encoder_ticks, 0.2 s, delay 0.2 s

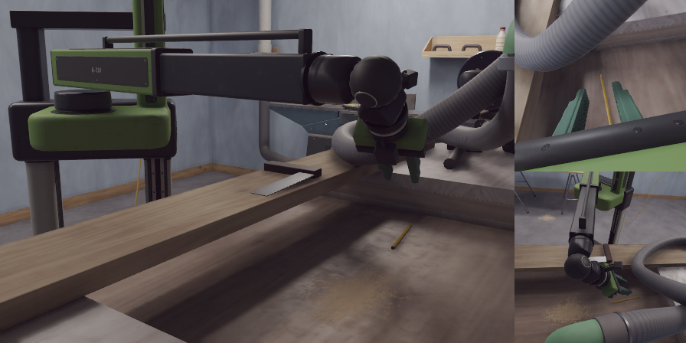R joints -37 348 47 -101 -100, 591 642 138, -59 46 -67, 61 79 0, 38. Torso joints 684. Camera 1450 250 346, -96 14 -22, 15 99 0
1625,348,2585,898,905,38,684

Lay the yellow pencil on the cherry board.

1625,348,2585,898,905,38,637
